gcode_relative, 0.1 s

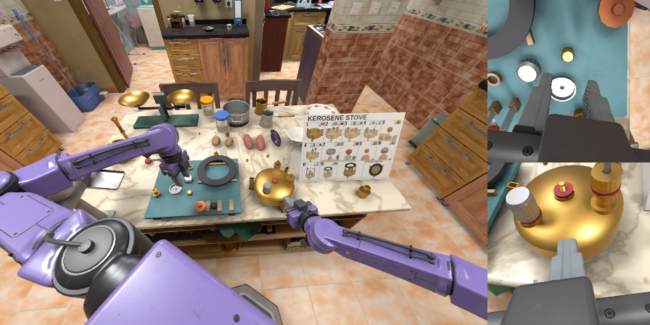R 489 70 94, 55 66 -51, 77 -64 1, 0. L 336 447 149, 0 -1 -100, -98 -22 0, 37. Base. Head 31 49. Camera 114 39 703, 56 34 -75, 51 -86 0

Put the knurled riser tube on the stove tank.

T2 G91 G1 X-11.5 Y18.1 Z-2.2 A0.0 B0.1 C6.5 S36.9
